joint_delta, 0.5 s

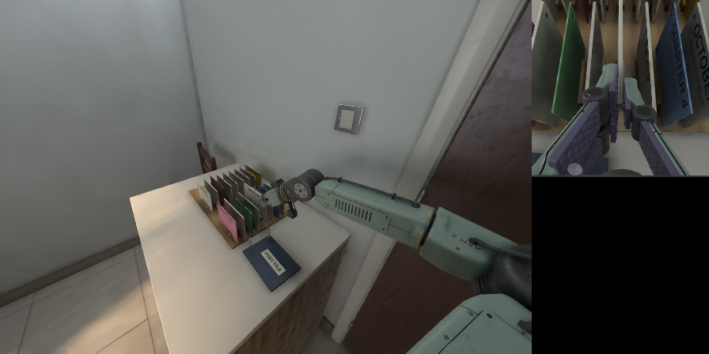R joints 62 107 -87 117 101 -36 7, 774 129 139, 48 59 -65, 77 -63 0, 3. Torso joints 618. Base. Camera 245 18 553, 85 17 -50, 20 -98 0

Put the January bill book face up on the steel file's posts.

R494514624445583381475498 T499 B500500500
